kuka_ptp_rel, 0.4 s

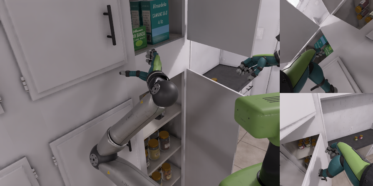R joints 98 66 -48 99 102 -81 60, 499 -273 341, 9 70 -71, 100 -9 3, 63, tips 15 8 124, 21 85 125, 4 87 125, -12 87 122, -27 93 108. L joints 96 33 -26 124 32 -102 -54, 468 236 489, 82 56 14, -56 83 -2, 96, tips 16 23 117, 21 -117 117, 4 -118 119, -12 -118 115, -28 -115 94. Camera -210 387 742, 86 -20 -47, -27 -96 -9

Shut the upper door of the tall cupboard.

R: PTP_REL {A1 1.37, A2 3.43, A3 5.88, A4 1.30, A5 7.32, A6 4.93, A7 11.19}
R: GRIP(50.3)
R: SET_thumb({thumb_x 0.0, thumb_y 5.2, thumb_z 0.0})
R: SET_index({index_x 0.0, index_y -6.1, index_z 0.0})
R: SET_middle({middle_x 0.1, middle_y -6.1, middle_z 0.0})
R: SET_ring({ring_x 0.0, ring_y -6.2, ring_z 0.0})
R: SET_little({little_x 0.2, little_y -7.3, little_z 0.3})
L: PTP_REL {A1 -4.08, A2 13.94, A3 8.25, A4 6.56, A5 10.19, A6 0.88, A7 0.30}
